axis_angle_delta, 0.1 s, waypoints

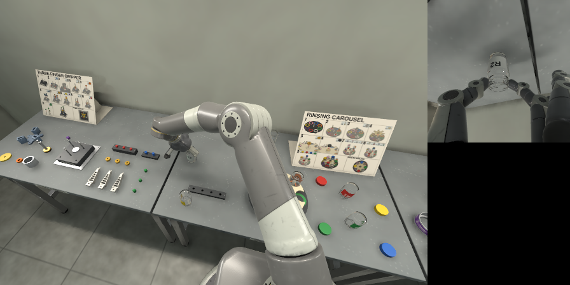R 592 453 97, 41 -18 -90, 47 88 4, 36, tips 0 -31 175, 30 113 167, 0 28 178, -30 115 165. Base. Camera 16 178 855, 64 17 -75, 25 -97 0

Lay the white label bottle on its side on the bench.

position: -0.2 -9.9 -0.2; rotation: 0.64 0.76 -0.10 34.1; gripper: 2.2; thumb: 0.0 0.7 -0.2; index: 0.0 -1.1 0.7; middle: 0.0 -1.0 -0.3; ring: 0.0 -1.5 0.9
base: 0.0 0.0 0.0
